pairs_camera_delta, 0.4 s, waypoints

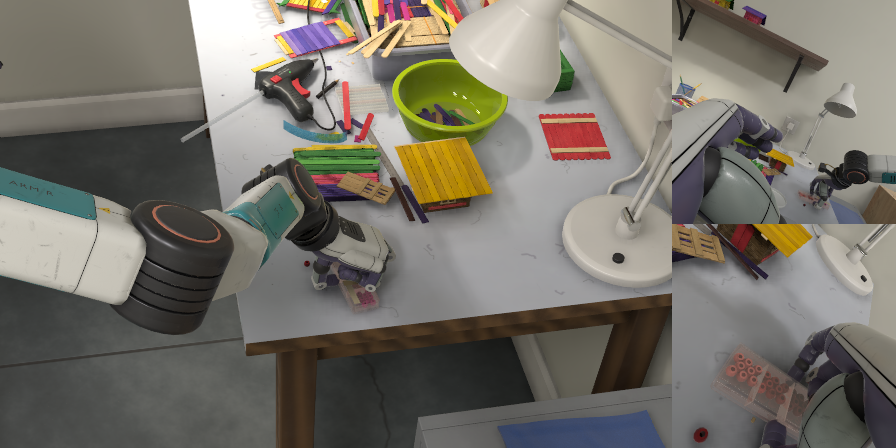R 20 79 1490, -6 72 69, 96 -15 24, 12, tips 17 24 106, 20 70 104, 7 32 76, -8 29 69, -16 30 60. L -481 -178 1406, 71 65 -26, -70 67 -25, 93, tips 15 10 122, 21 -103 119, 4 -105 123, -13 -106 119, -28 -102 98. Camera 1097, 4 -71 -70

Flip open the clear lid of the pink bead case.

R: position x=+1 y=+1 z=-1 rotation rx=-0.2 ry=-0.3 rz=+0.3 grip=-12 thumb thumb_x=+1 thumb_y=+16 thumb_z=-7 index index_x=+0 index_y=-13 index_z=-6 middle middle_x=+0 middle_y=-1 middle_z=-4 ring ring_x=+0 ring_y=-1 ring_z=-3 little little_x=+0 little_y=+0 little_z=-2 | L: position x=+1 y=+0 z=+0
